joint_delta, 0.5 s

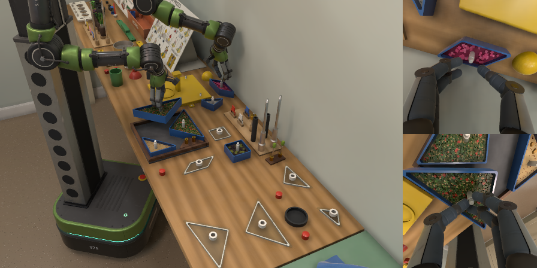R joints -18 -14 104 33 -77 109, 353 -81 917, -3 -9 -100, -8 -99 9, 0, tips 0 -9 144, 12 12 147, -12 1 144. L joints -3 19 58 -27 -99 -37, 555 248 879, 17 3 -99, -71 70 -10, 26, tips 0 22 145, 12 -21 147, -12 -21 147. Torso joints 818. Base. Camera 769 -1292 1774, -16 77 -62, 98 20 0

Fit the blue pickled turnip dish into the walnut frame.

R503506486500501496500t500508496i500488495m500498500 L500502492500506502501t500500500i500501500m500500500 B500500500
